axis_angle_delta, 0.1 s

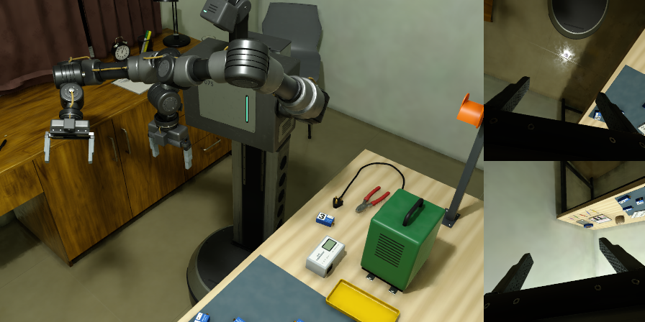R 543 -303 320, 71 50 -49, -64 75 -17, 110. L 385 -43 312, 0 0 -100, 0 100 0, 110. Base. Camera 1242 686 1187, -68 -39 -63, -49 87 0

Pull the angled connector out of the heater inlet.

right position: 0.1 0.2 0.0
left position: 0.0 0.2 0.0; rotation: -0.78 0.58 -0.25 0.1
base: 0.0 0.0 3.9
